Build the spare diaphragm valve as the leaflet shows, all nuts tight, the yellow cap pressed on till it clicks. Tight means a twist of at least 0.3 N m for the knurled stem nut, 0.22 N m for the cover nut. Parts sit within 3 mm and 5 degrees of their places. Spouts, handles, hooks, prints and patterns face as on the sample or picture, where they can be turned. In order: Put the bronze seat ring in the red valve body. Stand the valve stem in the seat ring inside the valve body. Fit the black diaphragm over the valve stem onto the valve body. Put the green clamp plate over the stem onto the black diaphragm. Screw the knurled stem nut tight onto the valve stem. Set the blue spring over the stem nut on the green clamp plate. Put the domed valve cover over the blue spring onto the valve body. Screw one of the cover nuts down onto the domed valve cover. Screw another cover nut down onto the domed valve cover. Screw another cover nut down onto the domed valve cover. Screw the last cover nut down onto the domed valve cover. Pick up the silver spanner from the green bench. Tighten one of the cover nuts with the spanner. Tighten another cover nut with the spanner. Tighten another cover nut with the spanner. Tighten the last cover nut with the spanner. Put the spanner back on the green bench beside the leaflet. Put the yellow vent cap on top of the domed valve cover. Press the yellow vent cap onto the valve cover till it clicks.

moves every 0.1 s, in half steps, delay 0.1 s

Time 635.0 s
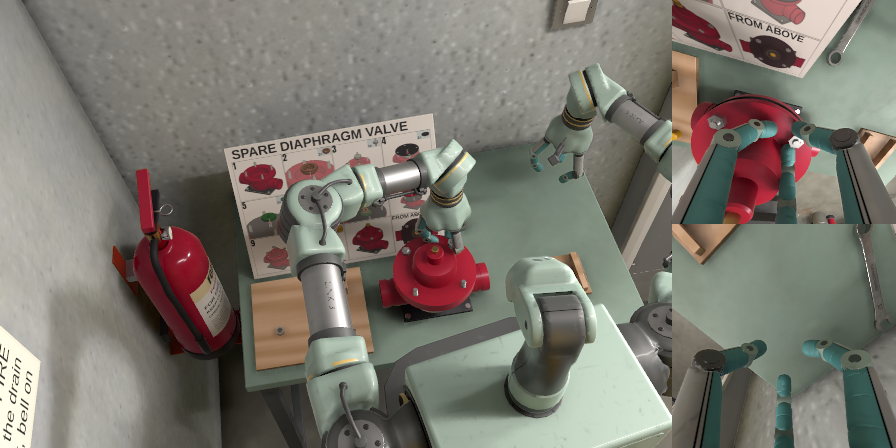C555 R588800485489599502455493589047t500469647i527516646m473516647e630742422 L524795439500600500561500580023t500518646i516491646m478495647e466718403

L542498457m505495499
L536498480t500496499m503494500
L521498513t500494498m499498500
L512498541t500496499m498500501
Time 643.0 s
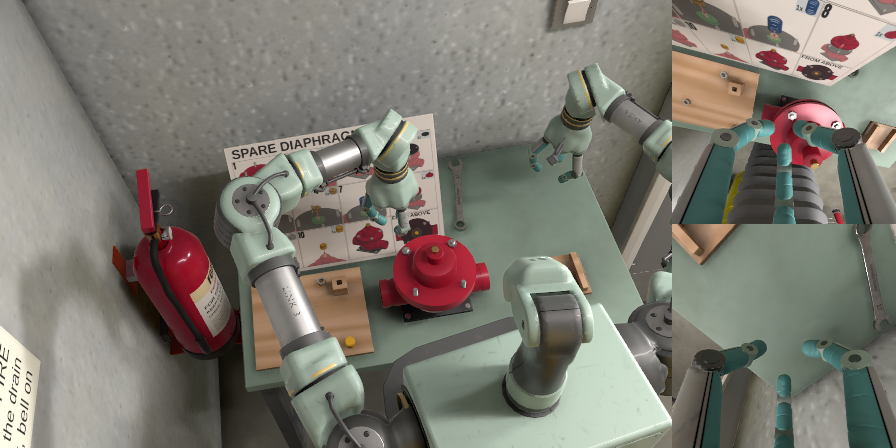C555 R588800485489599502455494589047t500469647i527516646m473516647e630742422 L499773438500600500562500578025t500520647i518489647m482490647e446702393

L367498488
L370504488
L374516490499502501500
L393544489
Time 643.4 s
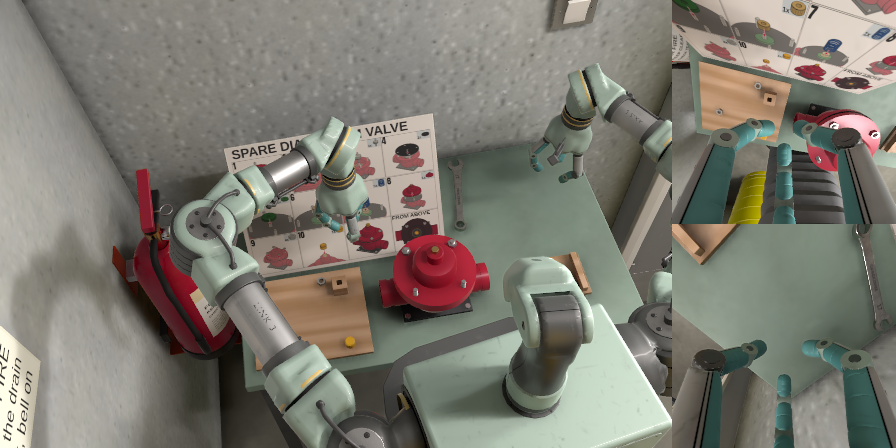C555 R588800485489599502455493589047t500469647i527516646m473516647e630742422 L477773437500600500564500577025t500520647i518489647m482490647e430701384

L421578492
L449608493501502501500
L470622495
L482626495501502501500
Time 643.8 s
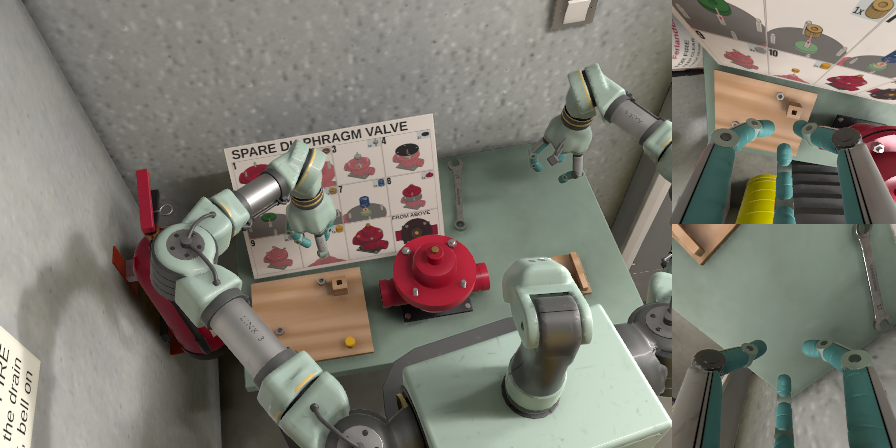C555 R588800485489599502455493589047t500469647i527516646m473516647e630742422 L460788435500600500565500576025t500520647i518489647m482490647e422708379

L492626497500502500500
L494612497
L497588497
L497556497
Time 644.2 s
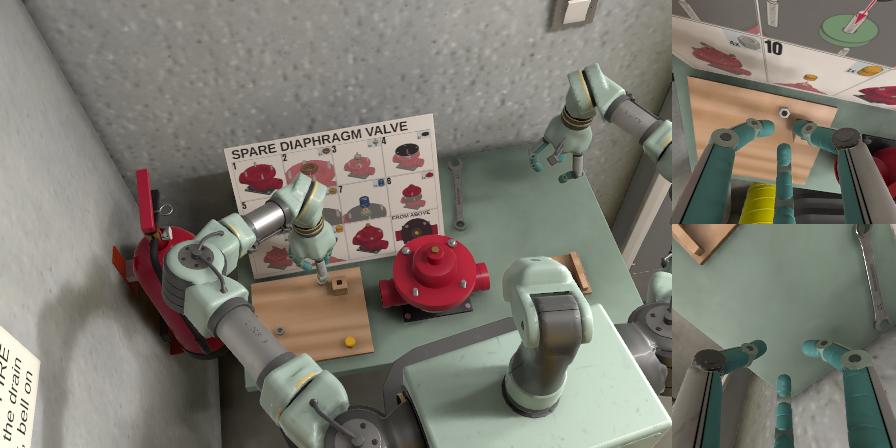C555 R588800485489599502455494589047t500469647i527516646m473516647e630742422 L458809435500600499566501576025t500520647i518489647m482490647e422722381

L500526497
hold
L500498497
hold
hold
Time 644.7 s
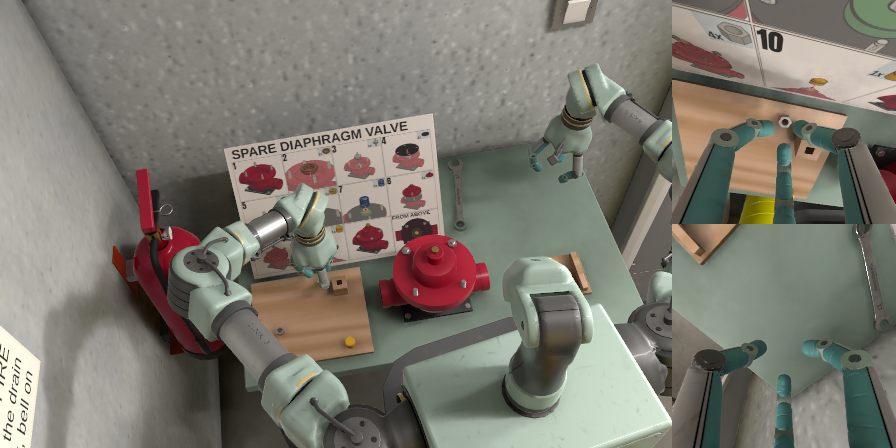C555 R588800485489599502455493589047t500469647i527516646m473516647e630742422 L458814435499600500565501576025t500520647i518489647m482490647e422727381

L500512497500504500500
L501524499500508500500
L503532497500508500500
L501526499
L500516497
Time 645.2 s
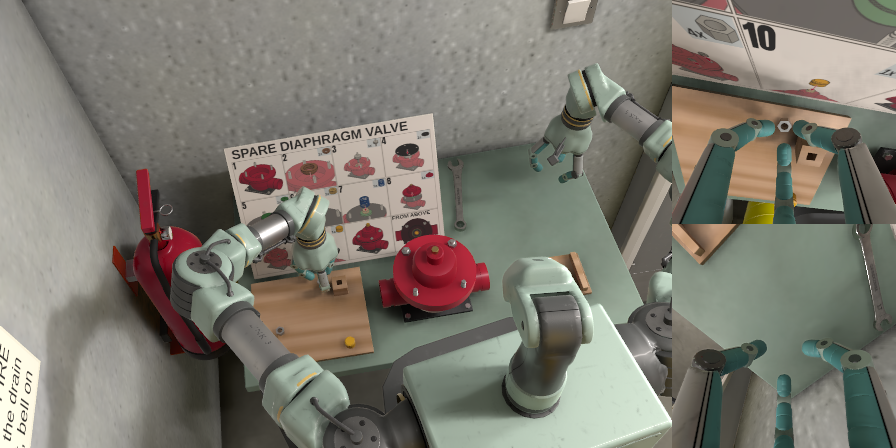C555 R588800485489599502455493589047t500469647i527516646m473516647e630742422 L459818435499600500568501573025t500520647i518489647m482490647e423729382

hold
hold
hold
L500498497t500496500i496502500m504502500
Lt500495500i496503500m505503500
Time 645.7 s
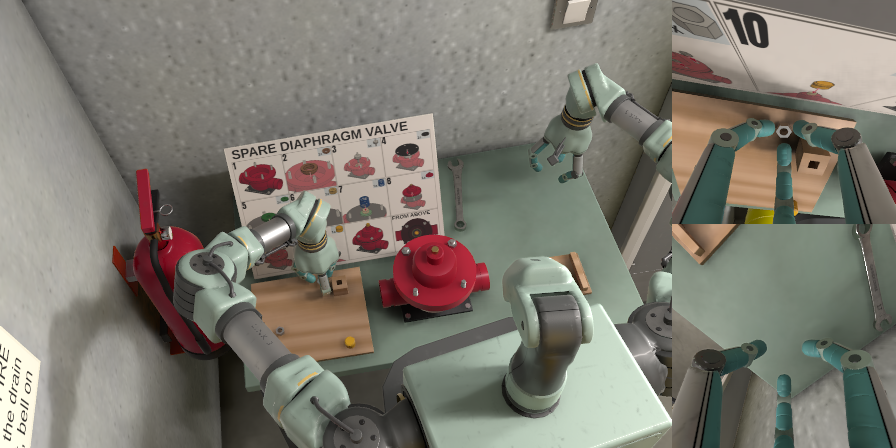C555 R588800485489599502455493589047t500469647i527516646m473516647e630742422 L459820435499600500568501573025t500520647i518489647m482490647e423731382

Lt500495500i495503500m505503500
Lt500495500i495503500m505503500
Lt500495500i495503500m505503500
Lt500495500i497502500m505503500
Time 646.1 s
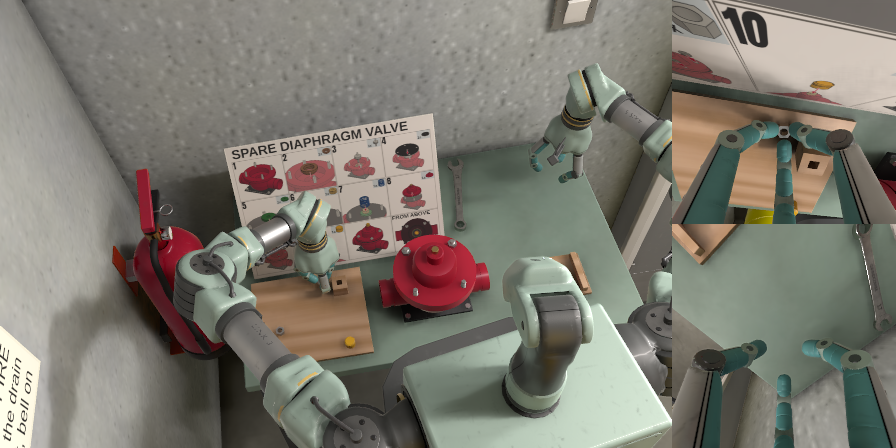C555 R588800485489599502455494589047t500469647i527516646m473516647e630742422 L459821435499600500568501573013t500515647i513492647m487493647e423731382

Lt500501499i500501499
Lt500497498i494504497m505503497
Lt500494497i491506495m508504495
Li491504496m506503496
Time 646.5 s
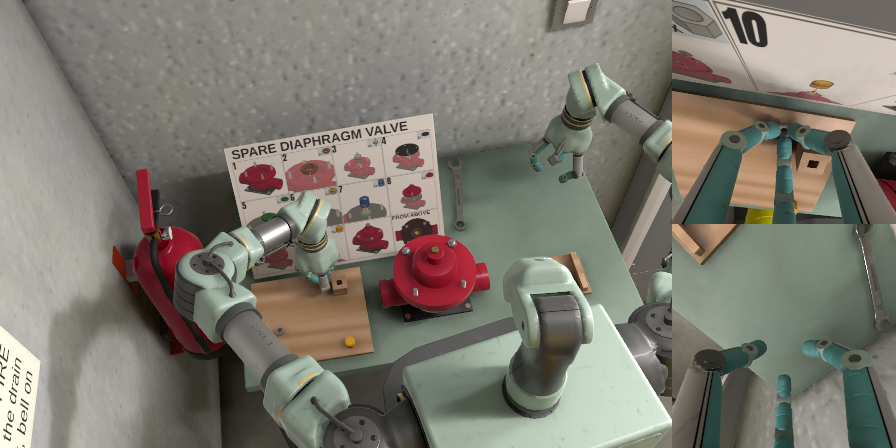C555 R588800485489599502455493589047t500469647i527516646m473516647e630742422 L459820435499600500568501573007t500513646i511494647m491495647e423731382

Li493504496m506503496
Lt500496498m506503496
Lt500495498i492504496m507504496
Li492505495
L500498497
L499490496t500495497
L499474496
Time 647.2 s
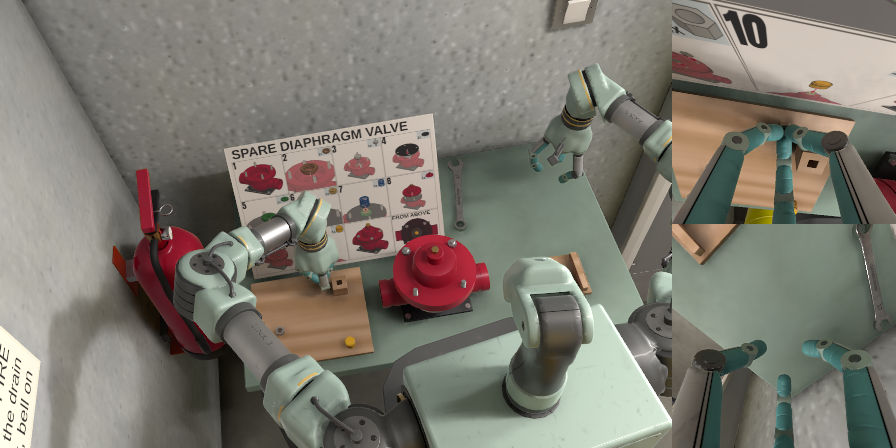C555 R588800485489599502455493589047t500469647i527516646m473516647e630742422 L459820435499600500568500573002t500510646i509495646m493496646e423731382

L499440499t500497498i495503497m504502497
L501406499
L503376497
L506364494500504500500t500497499
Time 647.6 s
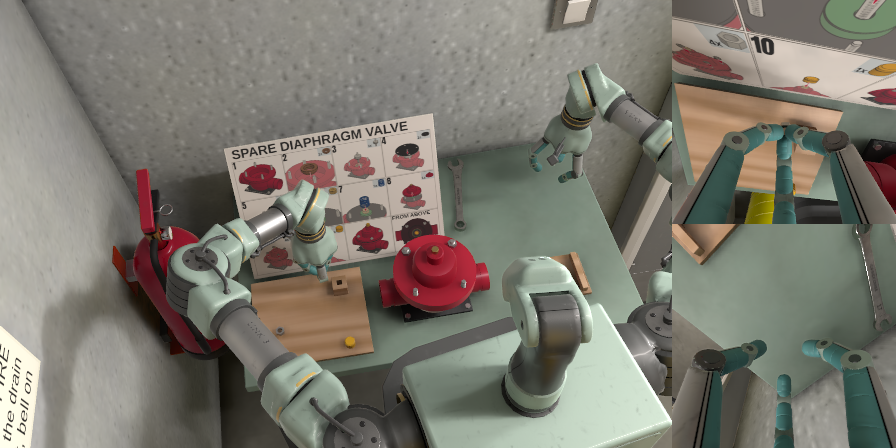C555 R588800485489599502455494589047t500469647i527516646m473516647e630742422 L459810436499600500568500573002t500510645i509495646m493496645e422725381

L509358495500518500500
L514360492500534500500
L529362489500550500500
L546374484500556500500
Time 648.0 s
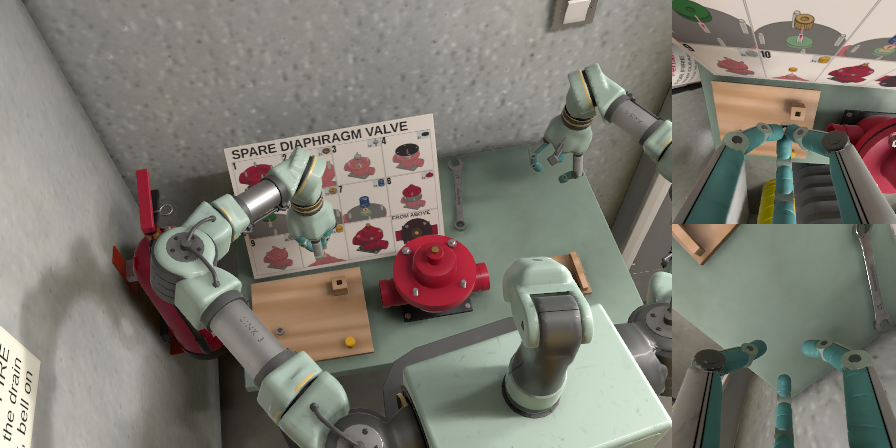C555 R588800485489599502455493589047t500469647i527516646m473516647e630742422 L461786435499600501577500564002t500510646i509496646m493496645e421710379

L578408475499560499500
L606448466499560499500
L625482461497562500500
L633494459500562500500
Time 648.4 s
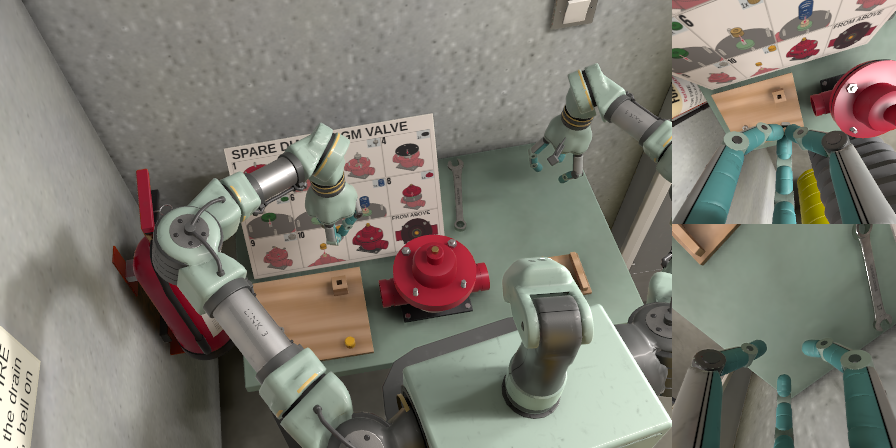C555 R588800485489599502455493589047t500469647i527516646m473516647e630742422 L475771431500600500594500533002t500510646i509496646m493496645e426699380

L635498459500560500500
L634498458501560499500
L634498458500560500500
L633498459500560500500
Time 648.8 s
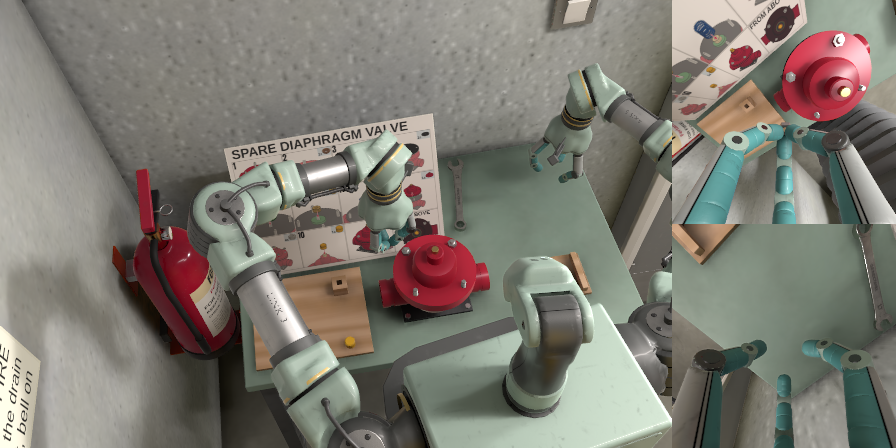C555 R588800485489599501455494589047t500469647i527516646m473516647e630742422 L498771424500600500600500496002t500510646i509496646m493496645e438696387

L634500458499560499500
L630506459500560497500
L611536463500560497500
L587566472501556499500
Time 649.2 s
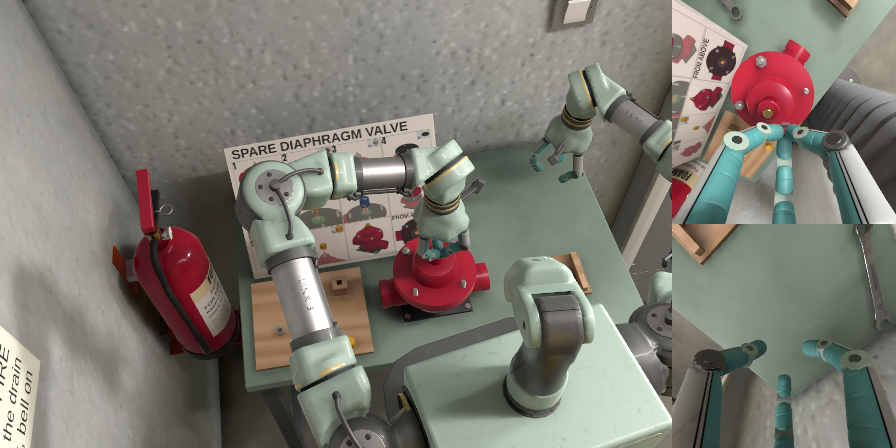C555 R588800485489599502455493589047t500469647i527516646m473516647e630742422 L522772418500600500592500461002t500510646i509496646m493496645e455695395

L551580481500542500500
L524570491500524500500
L506544494
hold
